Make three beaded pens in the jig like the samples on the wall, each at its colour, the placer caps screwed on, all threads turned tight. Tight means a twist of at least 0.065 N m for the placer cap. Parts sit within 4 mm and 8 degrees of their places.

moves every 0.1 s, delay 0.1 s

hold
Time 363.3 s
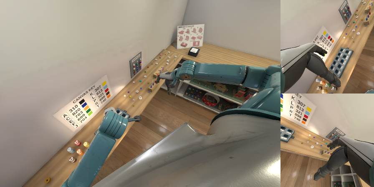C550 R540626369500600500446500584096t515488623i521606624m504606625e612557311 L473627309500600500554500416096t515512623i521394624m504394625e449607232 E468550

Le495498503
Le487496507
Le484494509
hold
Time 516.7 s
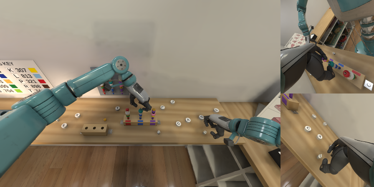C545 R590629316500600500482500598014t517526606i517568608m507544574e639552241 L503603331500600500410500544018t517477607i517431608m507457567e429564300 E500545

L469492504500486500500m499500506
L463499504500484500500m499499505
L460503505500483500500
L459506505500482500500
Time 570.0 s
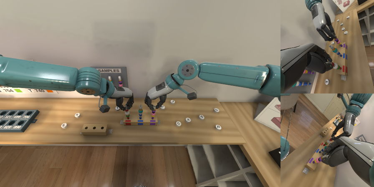C545 R521602330501600500402501519005t514538624i524557625m506558624e606539295 L487601330499600499413499451005t516463624i524443625m506443624e403528292 E500545

R500500500500531500500m500496499 L501500502501531500500t499491497i499505499m500504499e499517502
R500500499500532501500t502509497e502480497 L501500501500532500500
R500500499500533500500i499495498 L500500500500533499500
R499500499500533500500 L501500500500534499500t499492498i499504499
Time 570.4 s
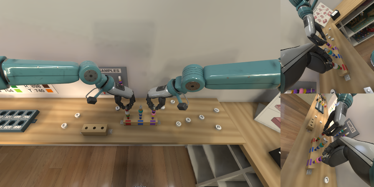C545 R521602330501600500417501556005t514538623i524557625m506558625e606531294 L487601331500600500401500490005t516463624i524443625m507443625e404536294 E500545

R499499500500538500500 L500500501500538500500t498493498
R499499500500545501500 L501500501500545500500t498494498m500503498
R499499501501550501500e473508516 L501500501500550500500t498495499i499503499e541510518
R498500501501552500500 L501500501500552500500t498496499i499502499m500502499
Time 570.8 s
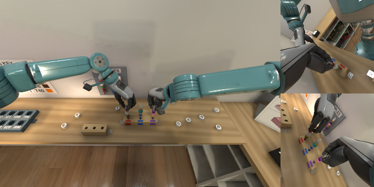C545 R521601330500600500476500597005t514538623i524557625m506558625e600535298 L487601331500600499419501559006t515463624i524443625m507442625e416544300 E500545

R498500500500553500500e454505520 L501500501501553500500
R499500500500553500500 L501500500501553501500
R499499500500541500500 L501500500501541501500t499496499
R499500499500521499500t503508498i498495499m500496498 L501500500501520501500
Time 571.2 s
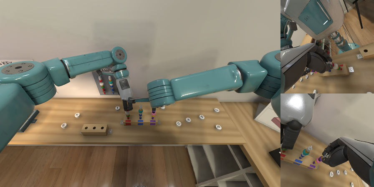C545 R520601330499600500537500593004t514538623i524557625m506558625e583538304 L488601331501600499469501595006t515463624i524443625m507442625e437545305 E500545

L499500500501506501500t499497499m500502499
R500500500t503505499i499496499m500498499 L499500501t499498499i500501499m500501499
L500500501e502496500
Rt502504499i499497499
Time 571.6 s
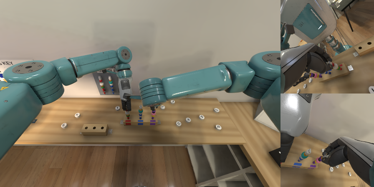C545 R520601330500600500542499591005t515537624i524557625m506558624e581539305 L488601331500600500474500597007t515464624i524442625m507442625e438545305 E500545

Lt500495499i499503500m500502500
Rt502504499m500499499 Lt500494498i499504499m500503499
R500500500500498500500t501502500i500499500m500499500 L500500500500498500500t500497499i499502499m500502499
R500499500500496500500t500501500i501500500m500499500 L500499501500495500500t500501500i500500499m500500499
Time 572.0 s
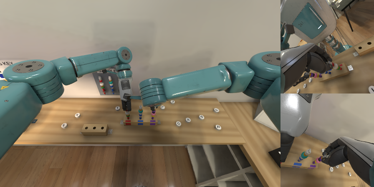C545 R520601330500600500540499592006t515536624i524558626m506558625e581538305 L488602331500600500472500596006t515464624i524442625m507442624e438544305 E500545

R500499500499483500500t500499500i500501500m500501500 L499499500500483500500t500501500i500498500m500499500
R501500500499464501500t500498500i500501500m500502500e533492490 L499499500500464500500t500502500i500498500m500498500e463499495
R502500499500450501500t500498500i500502500m500503500 L499500499500450500500t500502500i500497500m500497500
R501499499500446500500t500497500i500503500m500503500e547492480 L499500499500445500500t500503500i500497500m500496500
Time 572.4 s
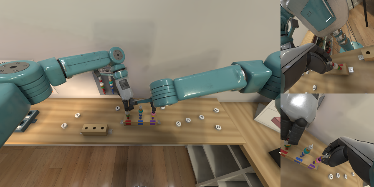C545 R521601330500600500485500599011t515534624i524559626m506561625e593536301 L487601331499600500425499566012t515466624i524439625m507439624e425544303 E500545

R501499500500447500500t500497500i500504500m500503500 L499499499500447499500t500503500
R501500501500450500500t500497500m500501500e528489483 L499499499500451499500t500503500i500498500e459488483
R501500501500454501500m500501500e515483489 L499500499500455499500
R501499502500461501500 L500500499500460499500e479475488
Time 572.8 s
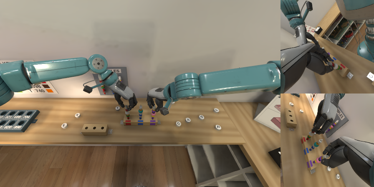C545 R521602330501600500429501570016t515531624i524563626m506563625e605531295 L487601331499600500400499509017t514469624i524437625m507437624e407539296 E500545

R501499502500466501500t501499500 L500500499500466500500t501501500m500499500
R501500502500469500500 L500500499500468500500m500499500
R500500502500469500500t500499500e499517503 L500500499500469499500m500500501
R499500501500469500500e500532503 L500499499499469499500m500500501e498486498
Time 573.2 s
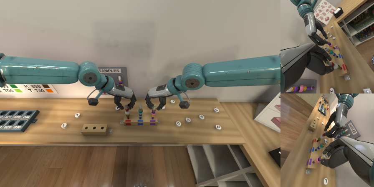C545 R521601331501600500403501524018t515530624i524563626m506563625e605531294 L487601330499600500410500456018t515470624i524437625m507436625e404528293 E500545

R500500500500469500500e497537504 L501500499499469500500
R500500500500468500500 L501500500500468500500
R500500500500462500500 L501500500500462500500
R500500501500455500500 L501499500500456500500
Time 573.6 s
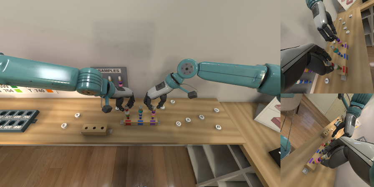C545 R521601331500600500404500472018t515530624i524563626m506563625e601544297 L487601330499600499444498417018t515470624i524437625m507436625e405529294 E500545

R499501501500450500500 L501499501501450499500
R499501501500447500500 L502500501501447500500e537508519
R499500501501446500500e446497517 L502500500501445500500
R499500501501446499500 L501500500500445500500
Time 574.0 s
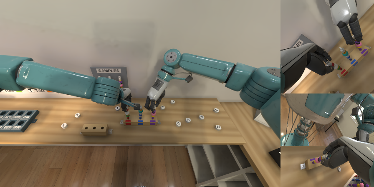C545 R521601331499600500451499413018t515530624i524563626m506563625e581547304 L488601330500600500519500402018t515470624i524437625m507436625e419532301 E500545

R499499501501461499500e458493507 L501500499500461500500
R500500500500483499500 L500500499500483501500
R501500501501496499500 L500500500
hold
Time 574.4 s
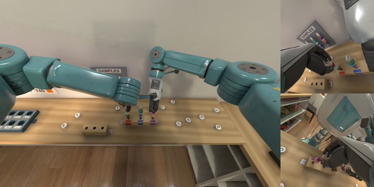C545 R520601331499600499475499403018t515530624i524563626m506563625e571545306 L488601330500600500543500410018t515470624i524437625m507436625e428535304 E500545

Rt500502500i500498500 Lm500502500
R500500500500502499500t500506500i500494500m500496501 L499501501500502500500t500496501i500503501m500505500
R500500499500504499500 L498501501500504500500m500506500
R501500499500508500500t500505500m500495500 L498500501500508500500t500495500i499505500
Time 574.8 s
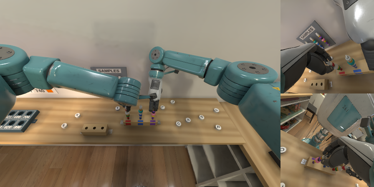C545 R520601331500600500472500404010t515534625i524559626m506560626e571545306 L488601330500600500540500408013t515468625i524439626m507441626e427535304 E500545

R501501500500515500500t500503499i499497499m500499499 L499500501500514500500t500496499i499503499m500502499
R501501500501528500500t501505498i499496498m500499498 L499501501499528500500t500491497i499505498m499504498e475493492
R501501500501542500500t501503499i499497499m500500499 L499501500499543500500t501490497m499505498
R501500499500550500500t501504499i499497499m500499500e551498487 L499500499500551500500t500490497i499505499e458493482
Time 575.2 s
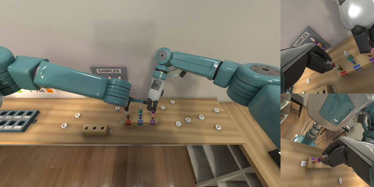C545 R521602331501600501437501423007t515536624i524557625m506559624e583546304 L487602331499600499501499400006t516464624i524441625m506444624e417533300 E500545

R501501499500553501500t501507498i499495499m500497499 L499500499500552499500t500490497i499506499
R501500500500549501500t502508498m500496499e543491482 L499500500500549499500t500491497i499506498e469493484
R501500499500543501500t502509498i499495499 L500500500500544499500t500492498e483486488
R500500499500539501500t502509497i499494498 L500500500499540500500t500494498i499504498m500502499
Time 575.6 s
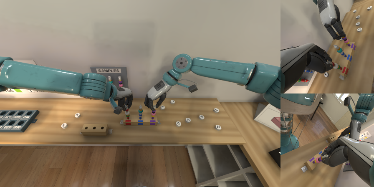C545 R521602331501600501401501483006t514537624i524557626m506558625e601542297 L487602330499600500435499424005t516463624i524442625m506445624e405529293 E500545

R500500499500536501500t502508498i499495498e515478491 L500500501499535500500i499504499
R500500500500532500500t502506498i499496498 L500500502500531499500t499494498
R500500500500530500500t502505499i499497499m500498499 L500500501501529499500m501501500e497516501
R500500499500530501500t502504499e500477497 L500500501501530500500e495533502
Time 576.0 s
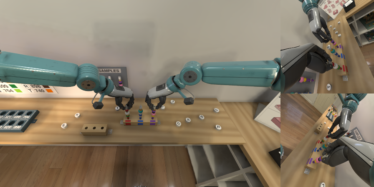C545 R521602331501600501405501532006t515537624i524557625m506558625e606532294 L487602331500600500407500463005t515463624i524442625m506444625e404528293 E500545

R500500499500530501500 L500500500500531500500t499495499e498540503
R499500499499530500500 L500500500500531500500t499496499i500503499e505537505
R499500500499533500500t501504499m500499500 L500500500500533500500
R499500500500540500500i499497499 L500500501500540500500t499496499m500501500
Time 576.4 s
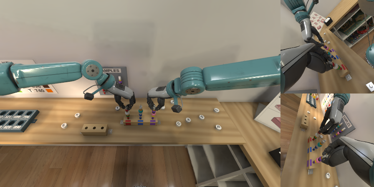C545 R521601330501600499434501575006t515536624i524557626m506558625e605529295 L487601331500600500401500516006t515464624i524442625m507444625e406543295 E500545

R499500500501547500500t501503499 L501500501500547500500t499497499i499502499
R499500500501551501500e468507517 L501500501500550500500
R498500500501553501500 L501500501501552500500t500498499m500500499
R498500500500553500500e454506519 L501500500501553500500e555495515
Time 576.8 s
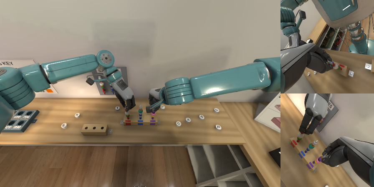C545 R521601330500600500494500600007t515536624i524557626m506558625e593533301 L488602331501600500431501572007t515464624i524441625m507444625e424547302 E500545

R499500500500551500500t501504499m500498499 L501500500500551501500t500496499
R500500500500534499500 L500500501501533501500t500494498i499504499m500502499
L500500501501513501500t500492498i499505499m499503499
Lt500494498
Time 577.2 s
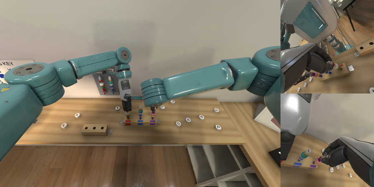C545 R520602330500600500542500591006t515536624i524557626m506558625e581536305 L488602331501600499473501596006t515463624i524441625m506444624e438546305 E500545

R499500499500500500500t502505499 Lt499496499i500504499m500502500
Lm500501500
R500500500 L499500500
Lt500497499i499503499
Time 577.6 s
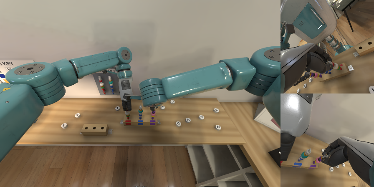C545 R520602330500600500542500591006t515536624i524557626m506558625e580536305 L488602331500600500474500596006t515464624i524442625m506444625e439546305 E500545

hold
Rt501503499i500498499m500499499 Lt500498499i499502499m501500500
R500500500500498500500t500501500i500499500 L500500500500498500500t500499500i500501500m501500500
R500499499500493500500t500499500i500501500m500501500 L499499500500492500500t500499500i501500500m500499500
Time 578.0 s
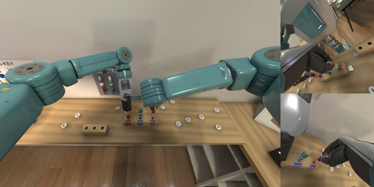C545 R520602330500600500541500591007t515536624i524557626m506558625e581536305 L488602331500600500472500596007t515465624i524442625m507444625e438546305 E500545

R500499499500475500500t500499500e521492494 L499499500500475500500t500501500i500499500m499499500e475497498
R501499500500457500500t500498500i500502500m500502500 L499500500500457500500t500502500i500498500m499498500
R501499500500447500500t500498500i500503500m500503500e547492482 L499500499500448500500t500503500i500497500m500497500
R501500500500445500500t500496500i500505500m500505500 L499499499500446500500t500504500i500496500m500494500
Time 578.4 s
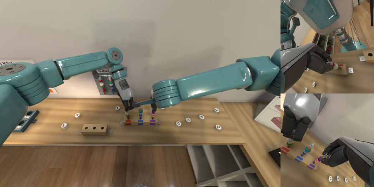C545 R520601330500600500488500599011t515534625i524560626m506560625e594533300 L487602331499600500427499568011t515467624i524439626m506442625e422545302 E500545

R501500500500448500500m500503501 L499499499500448500500e451491481
R502501500499452500500e521484486 L499500499500451499500m500497500
R501500501499457500500 L500500499500457499500e471480485
R500498502500464501500 L500499499500464499500
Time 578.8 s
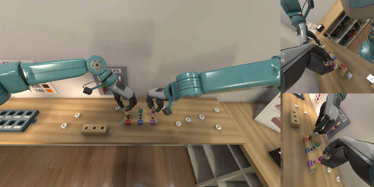C545 R521602330501600500425501566018t515531625i524564626m506564626e604527295 L487601331499600500400499503018t515469624i524436626m506437625e406539295 E500545

R501499502500469501500 L500500498500469499500e490478493
R501500502500471500500e501508501 L500500499500470499500
R500500502500471500500e503528503 L500500499500470500500
R500500501500470500500e503539503 L501500499499470500500
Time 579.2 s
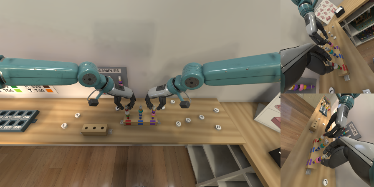C545 R521601331501600500403501523018t515530625i524564626m506563626e605530295 L487601330499600500411499454018t515470624i524436626m506437625e404529293 E500545

R501500500500469500500e498539504 L501500499499470500500
R500500500500466500500e489533507 L500499500500467500500
R499501500500460500500 L501500500501460500500
R499500501500455500500 L501500500501454499500e516509511
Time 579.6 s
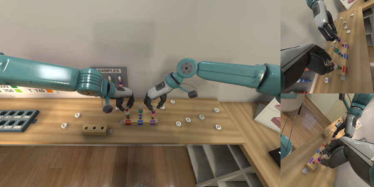C545 R521601331500600500403500477018t515530625i524564626m506563626e600544298 L487601330499600499440499420018t515470624i524436626m506437625e406528294 E500545

R499500501500450500500 L502499501501450499500
R499500501500447500500 L502499500500447500500e539505519
R499501501500445499500e445497515 L502500500500445500500
R499500501501447499500 L501500500500447500500
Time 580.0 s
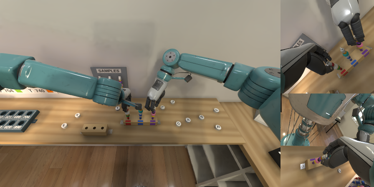C545 R520601331499600500455499411018t515530625i524564626m506563626e580546305 L488601330500600500522500402018t515470624i524436626m506437625e421531301 E500545

R500499501501465499500 L501500499500465501500
R500500500 L500501499500486501500
R501500500501497499500
hold
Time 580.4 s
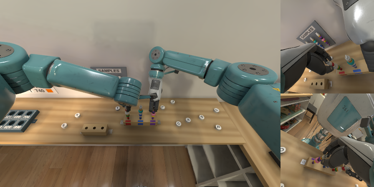C545 R520601331500600500475500403018t515530625i524564626m506563626e571546306 L488601330500600500543500410018t515470624i524436626m506437625e428534304 E500545

hold
R500501500500503499500t500504500i500496500m500497500 L499500501500502500500t500497500i500503500m500502500
R499501500500505500500t500506500i500494500m500494500e504497500 L498500501500505500500t500495500i500506500m500504500
R500501500500511500500i500494500 L497500501500511500500t500495500i499506500m500504500
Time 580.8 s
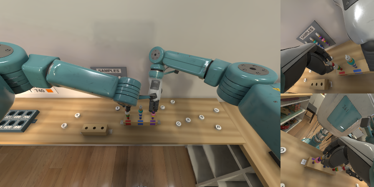C545 R520601331500600500470500405010t515534625i524559626m506559626e571545306 L487601330500600500538500407011t515466624i524440626m506440625e427533303 E500545

R500500500500518500500t501505499i499497499m500497499 L498501500500518500500t500496500m500504500e483493495
R501501500500532500500t501509497i499495498m500496498 L499501500500532500500t501495499i499503499
R501501499500545500500t501507498i499497499m500498499 L500501500499545500500t501491497i499505498m500503498
R502500499500552500500i499496499m500498499e553498485 L499501500499551500500t501493498m500501499e457495482
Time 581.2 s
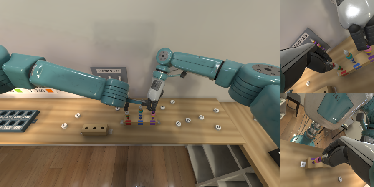C545 R520602331501600500432501426006t514537624i524558626m506557625e584546304 L487602330499600500496500400006t515464624i524442626m506442625e416532300 E500545

R501500499500552501500t502506498i499495499 L499500500500552499500t500493498m500502499
R501500499500547501500t502507498m500497499e540490483 L500500500500548499500t500493498i499505499e475491484
R501500500500542501500t502506498m500498499e520493491 L500500500499543500500t500492497i499506498m500503499e488483490
R501500500500538500500t502505499i499497499e522481488 L500500500499538500500
